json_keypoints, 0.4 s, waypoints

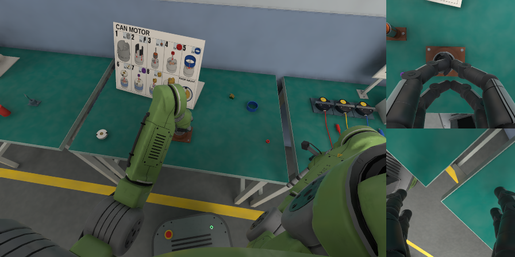R 236 -444 43, 2 0 -100, 54 -84 1, 126, tips 18 -74 147, 18 74 147, -18 74 147, -18 -74 147. L 478 -19 103, 31 -10 -95, -30 -95 0, 0, tips 18 6 147, 18 -9 148, -18 -6 145, -18 6 145. Base. Camera 100 -11 683, 52 -8 -85, -15 -99 0
{"right": {"points": [234.2, -444.6, 162.9, 196.9, -382.7, 42.4, 275.7, -505.7, 43.4], "thumb": [18.4, -73.8, 146.7], "index": [18.4, 73.7, 146.7], "middle": [-18.4, 73.7, 146.7], "ring": [-18.4, -73.7, 146.7]}, "left": {"points": [440.6, -7.4, 216.0, 474.8, -28.5, 102.5, 480.8, -9.4, 102.5], "thumb": [18.3, 6.5, 147.3], "index": [18.4, -8.7, 147.7], "middle": [-18.4, -5.7, 145.5], "ring": [-18.4, 5.7, 145.5]}, "base": [0.0, 0.0, 0.000]}

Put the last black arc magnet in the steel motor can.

{"right": {"points": [234.0, -444.4, 163.0, 196.8, -382.6, 42.4, 275.5, -505.6, 43.5]}, "left": {"points": [442.2, -0.5, 206.3, 474.5, -28.1, 93.6, 480.5, -9.0, 92.5], "thumb": [18.3, -0.5, 144.3], "index": [18.4, 3.3, 142.7], "middle": [-18.4, 0.3, 143.5], "ring": [-18.4, -0.3, 143.5]}, "base": [0.0, 0.1, 0.000]}
